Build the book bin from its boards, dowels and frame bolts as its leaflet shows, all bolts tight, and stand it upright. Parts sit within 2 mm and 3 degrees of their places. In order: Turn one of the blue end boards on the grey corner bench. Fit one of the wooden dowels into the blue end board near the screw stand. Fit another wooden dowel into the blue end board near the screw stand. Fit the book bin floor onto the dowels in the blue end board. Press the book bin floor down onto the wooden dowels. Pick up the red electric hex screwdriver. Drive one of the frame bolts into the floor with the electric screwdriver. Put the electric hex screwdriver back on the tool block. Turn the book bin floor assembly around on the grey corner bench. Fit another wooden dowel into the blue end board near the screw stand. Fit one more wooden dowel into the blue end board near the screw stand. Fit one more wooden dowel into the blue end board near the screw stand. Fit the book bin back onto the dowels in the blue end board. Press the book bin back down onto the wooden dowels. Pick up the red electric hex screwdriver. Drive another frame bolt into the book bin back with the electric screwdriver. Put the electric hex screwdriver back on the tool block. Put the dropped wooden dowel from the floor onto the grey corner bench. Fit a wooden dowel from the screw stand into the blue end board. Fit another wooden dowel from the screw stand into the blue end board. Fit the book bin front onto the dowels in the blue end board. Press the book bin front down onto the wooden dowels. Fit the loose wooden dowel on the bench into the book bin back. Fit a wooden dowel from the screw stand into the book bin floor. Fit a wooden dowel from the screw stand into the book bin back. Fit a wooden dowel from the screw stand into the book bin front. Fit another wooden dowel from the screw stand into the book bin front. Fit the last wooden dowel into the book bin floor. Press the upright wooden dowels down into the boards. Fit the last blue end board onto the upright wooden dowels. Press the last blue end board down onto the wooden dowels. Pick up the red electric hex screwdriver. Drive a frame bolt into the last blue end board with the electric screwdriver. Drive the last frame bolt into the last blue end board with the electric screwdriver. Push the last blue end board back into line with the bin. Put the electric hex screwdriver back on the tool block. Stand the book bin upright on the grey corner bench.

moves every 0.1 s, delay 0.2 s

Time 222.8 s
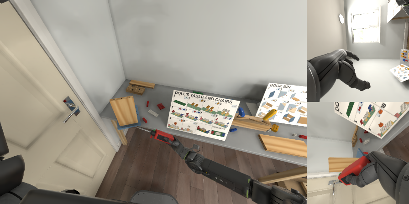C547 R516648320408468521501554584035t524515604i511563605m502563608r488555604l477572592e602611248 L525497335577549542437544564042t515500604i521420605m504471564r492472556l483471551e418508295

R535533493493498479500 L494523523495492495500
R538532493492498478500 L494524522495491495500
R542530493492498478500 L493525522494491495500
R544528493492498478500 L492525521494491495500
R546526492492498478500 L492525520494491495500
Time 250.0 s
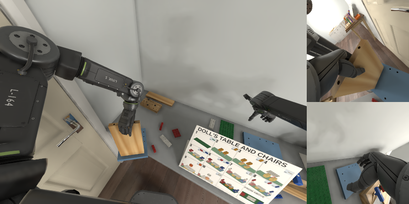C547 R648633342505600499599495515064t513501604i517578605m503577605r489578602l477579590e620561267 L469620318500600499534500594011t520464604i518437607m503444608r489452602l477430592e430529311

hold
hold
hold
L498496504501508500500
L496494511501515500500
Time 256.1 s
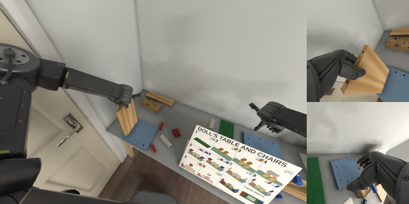C547 R646632326506600499599494515064t513501604i517578605m503577605r489578602l477579590e627559251 L460623356500600500556500417021t520469604i518432607m503440608r489447602l476424591e416535308

L499486499i500496500r500490500
Li500501500
R499500499 Lt499502500i500504500l500498499
Ll500499500
Ll499500500
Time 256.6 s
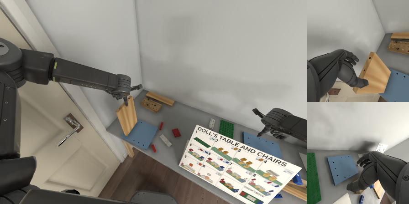C547 R645632318506600499599494515064t513501604i517578605m503577605r489578602l477579590e629559245 L460611356500600500556500417058t513494605i518422605m503426605r489427602l477414587e414530306

Ll500502501
Ri500500501m500499500 Ll500503502
Rt500497501i499503501m500490499r500494499l500499500 Ll500503502
Rt500493500i497507500m501469484r500478493l502484503 Ll500503502
Rt500490499i496509498m501463468r502458472l504463493 Ll500504502
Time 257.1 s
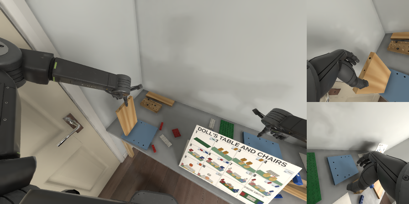C547 R645633317506600499599495515064t513501604i517578605m503577605r489578602l477579590e629559245 L460611356500600500556500417058t513496605i518426605m503425605r489425602l477415587e414530305

Rt500491498i496508498m501471464r502463458l505455471 Ll500504502
Rt500494499i498505499m501488476l503471461 Ll500503501
Rl501490469 Ll500503501
Rm501499495l500502486 Ll500503501
Rm500500495r501500498l500501494
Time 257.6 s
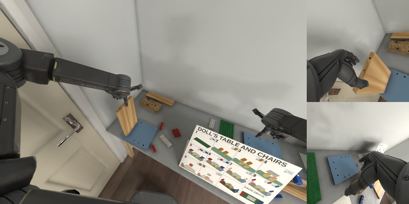C547 R645633317506600499599495515060t512490603i513589604m505537569r491533564l482532567e629559245 L460611356500600500556500417058t513496605i518426605m503425605r489425602l476421590e414530305

Rr501500498l500501497 B500499502
Rr500501497 B500498509
Rl501500499 B500496518
B500494527
B500492536
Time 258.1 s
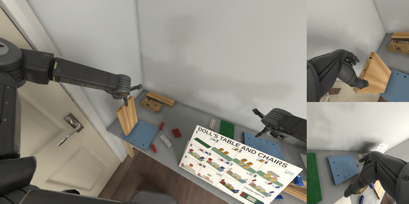C547 R645633317506600499599495515061t512489603i513588604m505537562r492533557l482533551e629559245 L460611356500600500556500417058t513496605i518426605m503425605r489425602l476424591e414530305

B499490544
B499488552
B500486559
B500485566
B500484571
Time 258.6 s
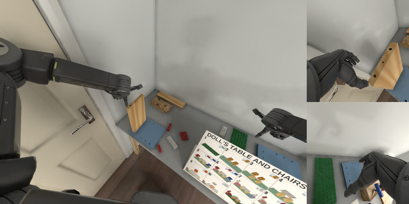C547 R645633317506600499599495515061t512489603i513588604m505537562r491534556l482533550e629559245 L460611356500600500556500417058t513496605i518426605m503425605r489425602l476424591e414530305

B500482575
B500481577
B500482579
B500482581
B500481581
